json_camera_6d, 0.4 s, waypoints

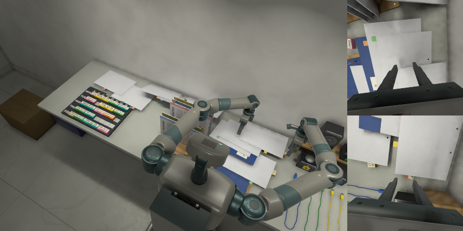R 747 231 1523, -9 71 70, 51 -57 64, 54. L 463 101 1633, -8 71 69, 51 -57 65, 54. Base. Camera 1387, 2 -63 -77
{"right": {"position": [0.747, 0.231, 1.523], "rotation": [-0.855, -0.414, 0.314, 0.512, -0.572, 0.641], "gripper": 0.054}, "left": {"position": [0.463, 0.101, 1.633], "rotation": [-0.856, -0.408, 0.316, 0.510, -0.568, 0.646], "gripper": 0.054}, "base": [0.000, 0.000, 0.000]}

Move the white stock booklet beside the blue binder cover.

{"right": {"position": [0.746, 0.238, 1.531], "rotation": [-0.859, -0.404, 0.313, 0.506, -0.580, 0.639], "gripper": 0.054}, "left": {"position": [0.463, 0.108, 1.639], "rotation": [-0.856, -0.409, 0.315, 0.510, -0.577, 0.637], "gripper": 0.054}, "base": [0.000, 0.000, 0.000]}
